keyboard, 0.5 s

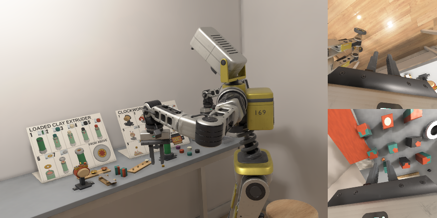R 267 576 2192, 0 100 0, -83 0 -55, 23. L -60 452 1217, 0 100 0, -100 0 8, 25. Base. Camera 645, -2 20 98, 100 8 0

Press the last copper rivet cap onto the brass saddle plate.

R> a1 s1
